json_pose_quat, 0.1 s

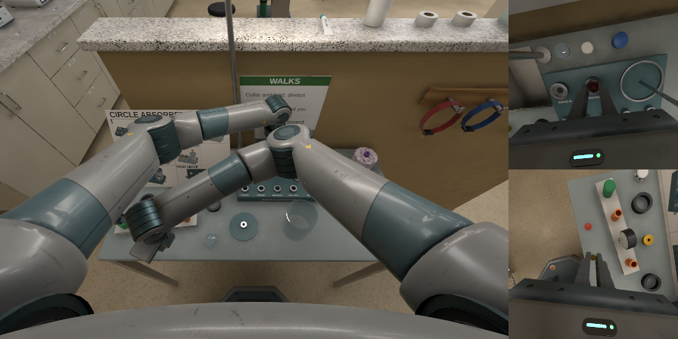R 316 284 76, 9 25 -97, 93 -36 -1, 13. L 629 -64 74, 0 0 -100, -1 -100 0, 25. Base. Head 0 55. Camera 129 1 750, 57 0 -82, 0 -100 0
{"right": {"position": [0.316, 0.284, 0.076], "rotation": [0.078, -0.817, -0.562, -0.106], "gripper": 0.013}, "left": {"position": [0.629, -0.064, 0.074], "rotation": [0.000, 1.000, -0.007, -0.001], "gripper": 0.025}, "base": [0.000, 0.000, 0.000], "head": [0.002, 0.959]}

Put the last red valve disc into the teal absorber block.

{"right": {"position": [0.324, 0.220, 0.109], "rotation": [0.062, -0.887, -0.443, -0.115], "gripper": 0.012}, "left": {"position": [0.615, -0.037, 0.106], "rotation": [0.000, 1.000, -0.009, -0.001]}}
